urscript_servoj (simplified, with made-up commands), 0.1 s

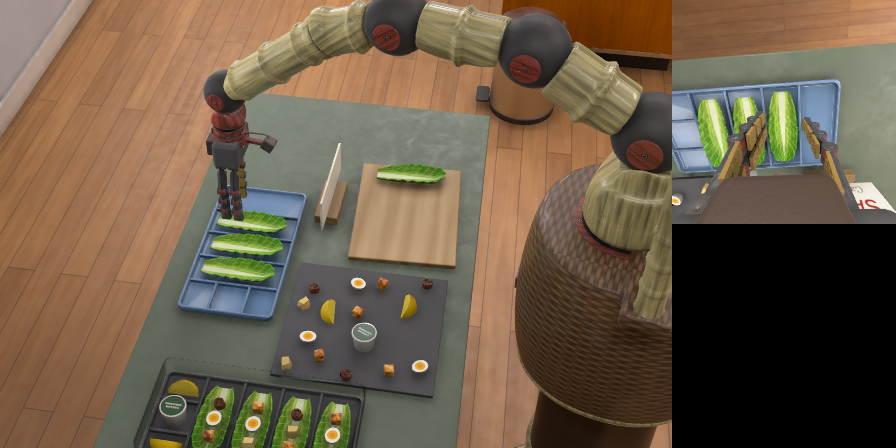R joints 3 64 16 50 0 50 -12, 808 -32 933, 0 0 -100, 17 -99 0, 59. Torso joints 422. Base. Camera 46 1314 2316, 27 -67 -69, -93 -37 -1
servoj([0.0436, 1.1106, 0.2831, 0.8768, 0.0013, 0.8669, -0.2165])
rq_move(142)
set_torso([0.422])
set_base([0.000, 0.000, 0.0000])

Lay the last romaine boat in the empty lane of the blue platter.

servoj([0.0845, 0.9505, 0.3334, 1.0164, 0.0005, 0.8391, -0.2654])
set_base([0.000, 0.000, 0.0002])
